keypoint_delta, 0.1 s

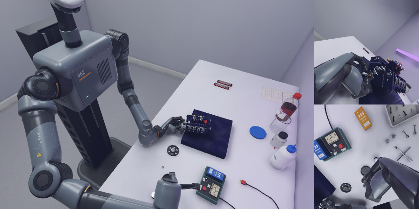R 56 729 319, 7 42 91, -5 91 -42, 0, tips 24 43 81, 23 47 124, 6 44 75, -13 40 67. L 151 787 611, 97 15 -17, -17 1 -98, 6, tips 18 -30 108, 25 -62 109, 6 -44 75, -13 -40 66. Camera 832, 0 71 71, 100 0 0

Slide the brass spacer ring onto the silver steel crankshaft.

R500500500t501502500i500501500m500500500r500500500 L499500500500500495501500504t499500500i500500500m500500501r500500500
